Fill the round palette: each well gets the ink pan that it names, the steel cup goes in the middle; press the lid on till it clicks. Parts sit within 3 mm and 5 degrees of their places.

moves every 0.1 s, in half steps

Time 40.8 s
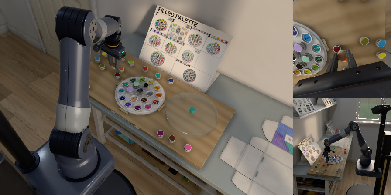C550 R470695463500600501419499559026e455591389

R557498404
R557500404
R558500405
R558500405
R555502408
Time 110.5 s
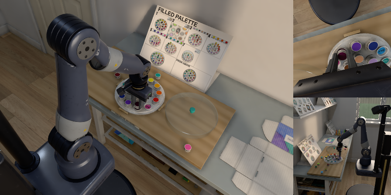C550 R500702408500600500419500558026e460583364

R501512498
R498514499
R500508500
R500502500
hold
hold
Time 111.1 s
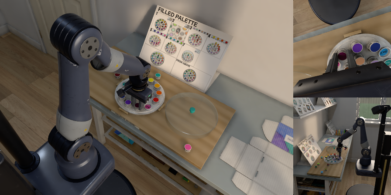C550 R500704408500600500419500558026e461583365

R501500498500500500510
R501500498500500500507
hold
hold
R500492497
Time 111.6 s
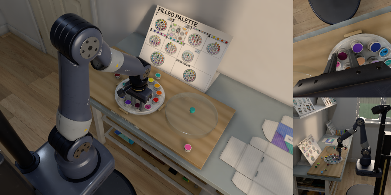C550 R500704408500600500419500558033e462583365

R504476495
R518468482500500500505
R540472460500496500500
R560482443500492500500
R573492431500492500500
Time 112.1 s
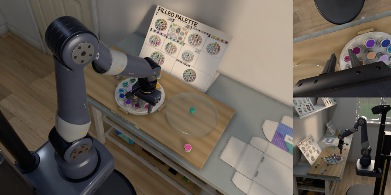C550 R508698401500600500417500556038e460582360

R578498427500494500500
R580500426498492499500
R578500425498492499500
R578500425498492499500
R578500427498492499500
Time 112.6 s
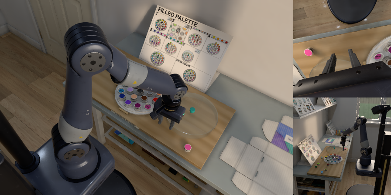C550 R530698381499600501413499550038e469584356

R580500426498492499500
R577502426498492499500
R572504432498494499500
R557512446498494499500
R537522466
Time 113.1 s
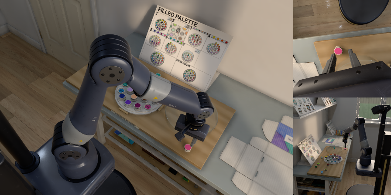C550 R550700361499600500410499544038e483588352

R520522483
hold
hold
hold
hold
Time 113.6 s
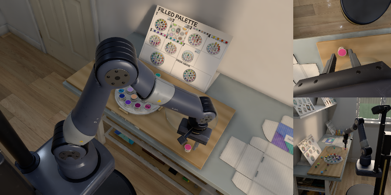C550 R551702360500600500410500544038e486590352

R498518499
R498532499
R499530502
R499516502
R500506500
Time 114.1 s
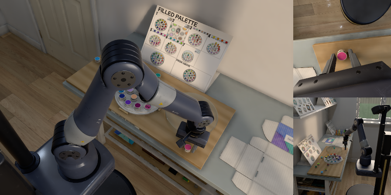C550 R551708360500600500410500544038e489591352

hold
R500500500
R498500499500500500462
hold
hold
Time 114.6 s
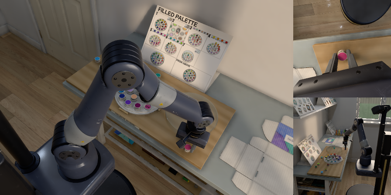C550 R551708360500600500410500544027e489592352

hold
hold
hold
R499482502
R499464502
R493446508
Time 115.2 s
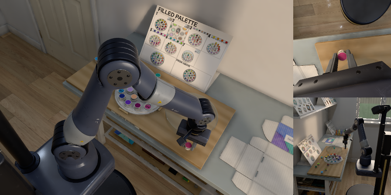C550 R551704360500600500410500544026e487590352

R484436518
R463452542
R447478565
R439492577
R437498580
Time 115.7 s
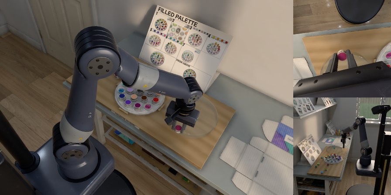C550 R541694373500600499410501544026e475585355

R435500579
R436500577
R439500577
R438500578
R438500576
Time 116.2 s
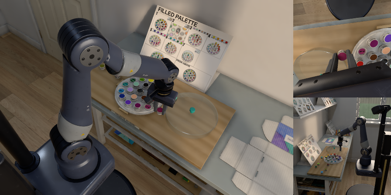C550 R522694397500600499410501544026e466584360

R440502575
R451516563
R461530548
R479534527
R491528511
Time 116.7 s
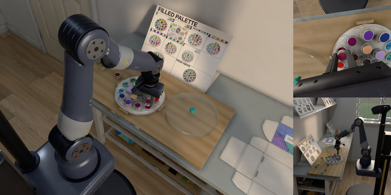C550 R512700410500600500410500544026e466585366

R499514502
hold
R501500498
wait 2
R500504497
R501510496
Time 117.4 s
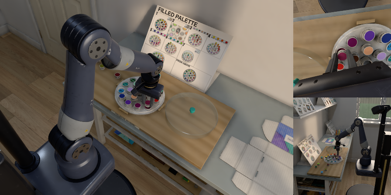C550 R511702411500600500410500544026e467585367

R503514497
R501514498
hold
R498502499
hold
hold
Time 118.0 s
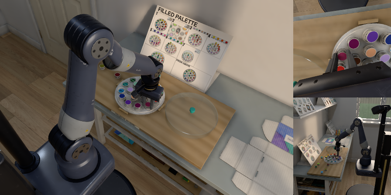C550 R512704410500600500410500544026e468586369

R500502497500500500510
R500502497500500500507
hold
R500498500
R500490503
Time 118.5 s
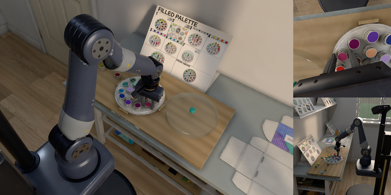C550 R512705410500600500410500544036e468586369

R500476506
R504470520500502500510
R512470544500506500505
R517478570500508500500
R521490586502508501500
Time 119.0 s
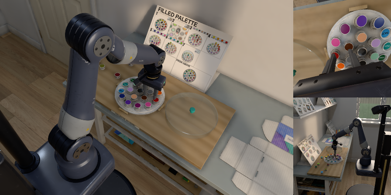C550 R515698422500600500412500548038e468586371

R524498595502510501500
R525500593500510500500
R524500595500508500500
R523498593502508501500
R522500588502510501500
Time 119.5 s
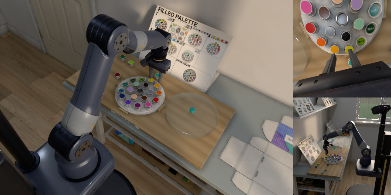C550 R521698446499600500416500555038e477596388

R522504582501508498500
R518510568501506498500
R510520543
R506520518
R502508504
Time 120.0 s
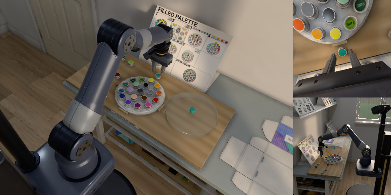C550 R525702462500600500419500559038e481606399

hold
hold
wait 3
R498498496
hold
hold
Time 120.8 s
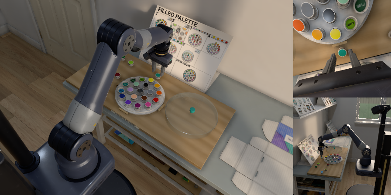C550 R525702461500600500419500559038e481605399

hold
R500516500
R500532500
R500528500
R500516500
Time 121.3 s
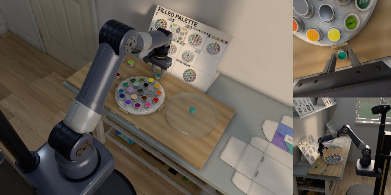C550 R525707462500600500419500559038e482607400

R500506497
R500500497
hold
R498498499500500500462
hold
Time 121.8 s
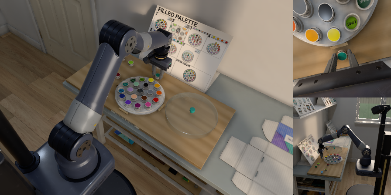C550 R525708462500600500419500559028e482608401

hold
hold
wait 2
R500482497
R498464496
R491444492
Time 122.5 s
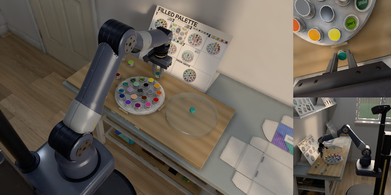C550 R525704462500600500419500559026e482606399

R476434488
R446452474
R419478462
R406492456
R405498458
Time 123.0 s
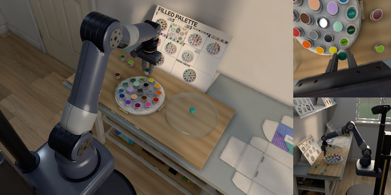C550 R508694454500600500419500559026e470595390

R405500458
R409502459
R422514465
R440528472
R467532483
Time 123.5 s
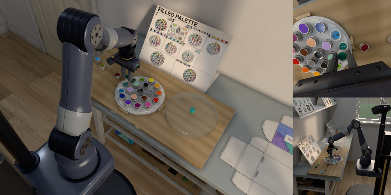C550 R486698445500600500419500558026e460588382

R488526492
R497514497
hold
R501500498
hold
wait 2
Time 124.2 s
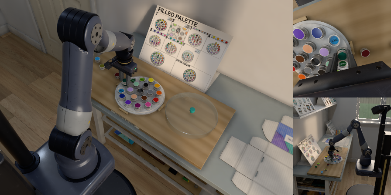C550 R484701444500600500419500558026e460589383

R500502500
R500506500
R501512498
R501514498
R501508498
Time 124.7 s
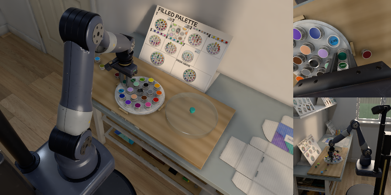C550 R484704444500600500419500558026e460590384

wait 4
R500500500
hold
hold
hold
R501500498500500500510
R501500498500500500507
hold
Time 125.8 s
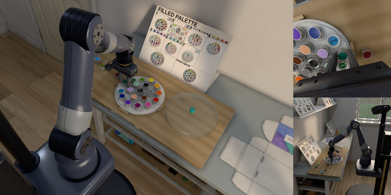C550 R484704444500600500419500558033e460590385

hold
R497490500
R495476503
R482468518500502500505
R462470541500506500500
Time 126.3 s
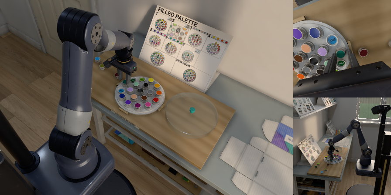C550 R482700446500600500419500559037e459589383

R446480559500510500500
R434492570500510500500
R428498578502508501500
R427500579502508501500
R428498581502510501500
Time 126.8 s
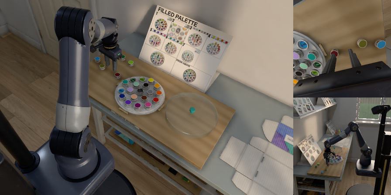C550 R464698466500600500425500566038e453594395

R429498579500510500500
R430500575500508500500
R434502570502508501500
R449508556502508501500
R466520537
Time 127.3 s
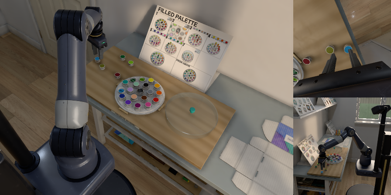C550 R448698485500600500430500572038e446605409

R486520517
R496508505
hold
R500498497
hold
hold
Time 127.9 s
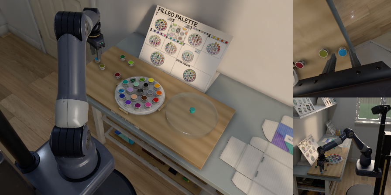C550 R444702489500600500431500572038e445607411

R501516498
R502534501
R500532500
R500516500
R500506497
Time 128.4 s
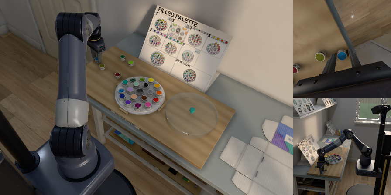C550 R444708489500600500431500572038e445609414

hold
hold
R501496498500500500462
hold
hold
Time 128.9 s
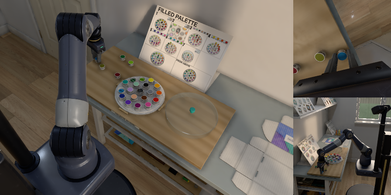C550 R444708489500600500431500572027e445609414

hold
hold
hold
R500484497
R501464496
R505442488
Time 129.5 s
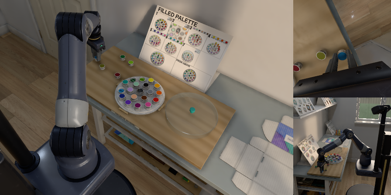C550 R444704489500600500431500572026e445608412

R515436476
R533452449
R547476424
R554492412
R557498412500500500500
